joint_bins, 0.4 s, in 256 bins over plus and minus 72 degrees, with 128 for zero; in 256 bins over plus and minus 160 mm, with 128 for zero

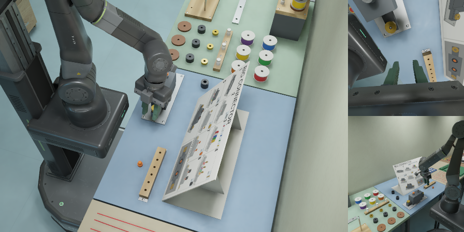R joints -22 11 124 -14 55 -43, 313 -13 118, -7 -24 -97, 96 -27 0, 30. Torso joints 378. Base. Camera 604 -684 1188, -17 53 -83, 95 30 0

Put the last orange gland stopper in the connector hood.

149 151 137 86 115 146 69 128 128 128 128
